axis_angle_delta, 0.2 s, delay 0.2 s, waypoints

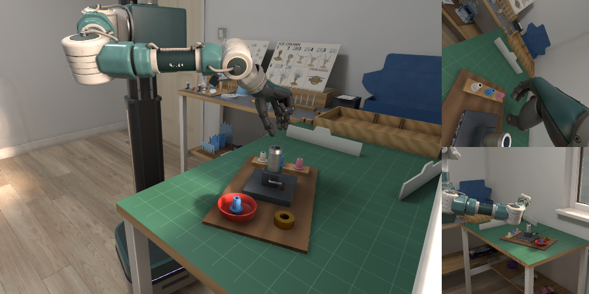R 580 152 957, 31 19 -93, -26 96 11, 36, tips 15 22 124, 24 72 125, 7 72 125, -10 40 66, -22 39 60. Camera 1063 -342 1179, -77 51 -39, 54 84 4

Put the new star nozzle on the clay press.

position: -2.3 5.6 -6.5; rotation: 0.05 0.00 1.00 6.3; gripper: 3.5; thumb: 0.0 0.0 0.0; index: 0.0 0.0 0.0; middle: 0.0 0.0 0.0; ring: 0.0 0.0 -0.1; little: 0.0 0.0 0.0
